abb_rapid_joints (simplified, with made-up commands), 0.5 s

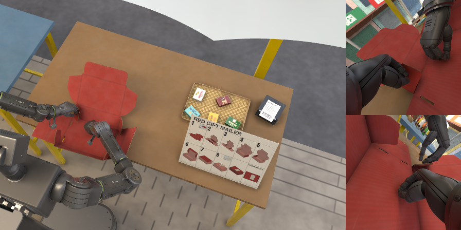R joints 33 27 -58 96 52 -57 -18, 453 -10 814, 0 0 -100, 37 93 0, 0, tips 12 37 103, 18 43 104, 4 44 104, -11 47 102, -23 49 92. L joints 85 44 -127 110 -4 -31 98, 501 103 869, 21 -15 -97, -79 56 -26, 3, tips 13 -32 104, 17 -47 106, 3 -47 106, -10 -47 102, -23 -49 91. Torso joints 771. Base. Camera -138 -606 2533, 44 12 -89, 34 -94 4
T_ROB_R: MoveAbsJ [32.8,27.0,-58.0,96.1,52.1,-56.6,-18.1], v10, fine, tool0;
T_ROB_R: g_MoveTo 0.0;
T_ROB_R: Set_thumb [11.9,36.6,102.9];
T_ROB_R: Set_index [17.7,43.1,104.1];
T_ROB_R: Set_middle [3.5,44.4,104.1];
T_ROB_R: Set_ring [-10.8,47.0,102.1];
T_ROB_R: Set_little [-23.0,48.8,92.2];
T_ROB_L: MoveAbsJ [85.1,44.1,-126.7,110.3,-3.9,-31.0,97.5], v10, fine, tool0;
T_ROB_L: g_MoveTo 2.7;
T_ROB_L: Set_thumb [12.6,-31.6,104.4];
T_ROB_L: Set_index [17.4,-46.7,105.5];
T_ROB_L: Set_middle [3.3,-47.0,105.7];
T_ROB_L: Set_ring [-10.5,-47.1,101.9];
T_ROB_L: Set_little [-22.9,-48.9,91.4];
Set_torso [770.7];
Set_base [0.0,0.0,0.0];

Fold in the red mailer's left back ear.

T_ROB_R: MoveAbsJ [32.3,27.0,-58.2,95.3,52.0,-55.9,-18.6], v10, fine, tool0;
T_ROB_R: Set_thumb [13.0,39.0,102.1];
T_ROB_R: Set_index [17.7,42.6,104.0];
T_ROB_R: Set_middle [2.5,44.8,104.4];
T_ROB_R: Set_ring [-10.8,47.1,102.2];
T_ROB_R: Set_little [-23.0,49.2,92.2];
T_ROB_L: MoveAbsJ [75.8,56.4,-116.0,105.9,-17.5,-11.3,101.1], v100, fine, tool0;
T_ROB_L: g_MoveTo 3.3;
T_ROB_L: Set_thumb [12.7,-32.3,105.0];
T_ROB_L: Set_index [17.3,-46.3,105.4];
T_ROB_L: Set_middle [3.3,-47.2,105.1];
T_ROB_L: Set_ring [-10.5,-47.7,101.9];
T_ROB_L: Set_little [-23.1,-49.0,91.4];
